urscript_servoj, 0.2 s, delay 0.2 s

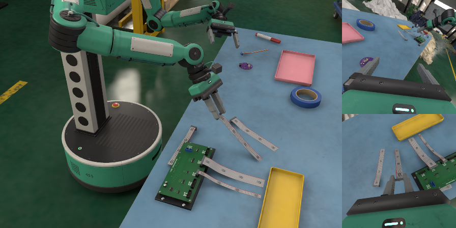R joints 83 62 -101 94 -131 54 67, 703 -454 114, 57 -19 -80, -29 -96 1, 24. L joints 12 10 -12 105 -115 64 -34, 597 52 102, 42 -85 -32, -82 -51 25, 110. Torso joints 661. Camera 886 -1382 841, -28 74 -62, 94 35 0
servoj([1.4439, 1.0778, -1.7572, 1.6454, -2.2805, 0.9415, 1.1704]) # right
rq_move(199) # right
servoj([0.2061, 0.1691, -0.2025, 1.8248, -2.0035, 1.1111, -0.6021]) # left
rq_move(0) # left
set_torso([0.661])

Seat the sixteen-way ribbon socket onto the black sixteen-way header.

servoj([1.4093, 1.1731, -1.7670, 1.4672, -1.9925, 0.6217, 0.5940]) # right
rq_move(255) # right
servoj([0.2066, 0.1692, -0.2023, 1.8233, -2.0028, 1.1111, -0.6027]) # left
